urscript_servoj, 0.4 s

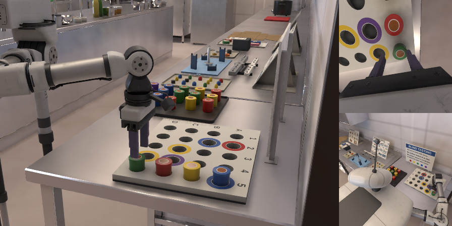R joints 78 91 -82 109 -87 97 -150, 673 -193 73, 0 0 -100, 2 -100 0, 56. Torso joints 639. Base. Camera 1018 -999 487, -29 89 -34, 95 32 2
servoj([1.3653, 1.5859, -1.4351, 1.8946, -1.5099, 1.6921, -2.6246])
rq_move(124)
set_torso([0.639])
set_base([0.000, 0.000, 0.0000])

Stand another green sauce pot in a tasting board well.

servoj([1.2569, 1.6127, -1.4119, 2.0266, -1.4541, 1.6901, -2.3788])
set_base([0.000, 0.000, 0.0001])
